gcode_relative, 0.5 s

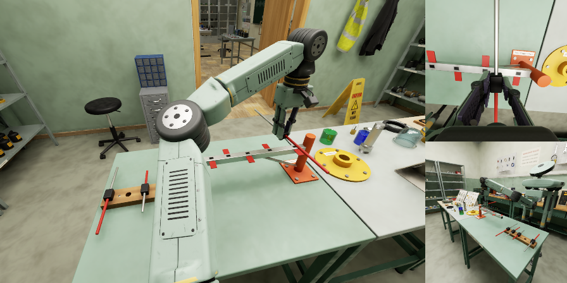R 699 -305 985, -1 0 -100, 15 -99 -1, 23. Base. Camera 243 -12 1295, 80 -11 -58, -14 -99 0

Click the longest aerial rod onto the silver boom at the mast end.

G91 G1 X3.7 Y-57.0 Z-27.0 A0.3 B0.0 C-4.0 S0.5
